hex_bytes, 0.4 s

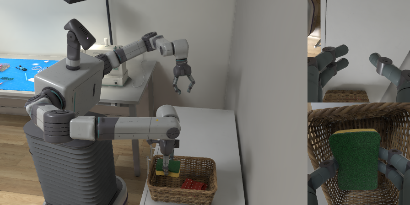R 33 795 848, 0 100 0, 18 0 98, 50, tips 0 -35 145, 12 32 146, -12 32 147. L 141 696 1309, 10 99 -8, 100 -10 -2, 32, tips 0 25 145, 12 -24 147, -12 -24 147. Camera 926, -1 51 86, 100 3 0

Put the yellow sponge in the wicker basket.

7F9801AEE800800800B97800800800800800800800800800800800800800800800BE1800800800800800800800800800
